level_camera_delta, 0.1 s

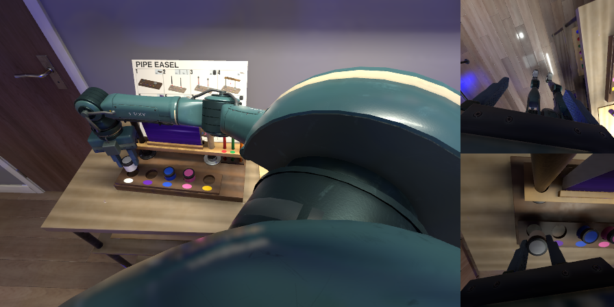R -315 489 404, 1 100 -1, 99 -1 15, 35. L -388 256 -33, 0 100 0, 56 0 83, 110. Base. Head -56 48. Camera 592, 0 74 67, 100 0 0

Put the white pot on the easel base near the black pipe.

R494515502501500501465 L500500500 B500500500
